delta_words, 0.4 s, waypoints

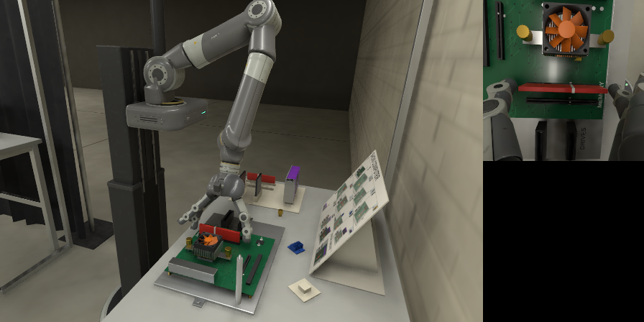R -49 503 769, -13 94 -32, -94 -2 33, 149, tips 0 -88 176, 30 117 164, 0 85 178, -30 115 164. Base. Camera 566, 1 34 94, 100 -3 0

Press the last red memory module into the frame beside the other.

R right 11 up 55 away 26 tipaway 3 ccw 1 tipright 3 open 2t500499500i500508493m500501500r500508494 B500500500
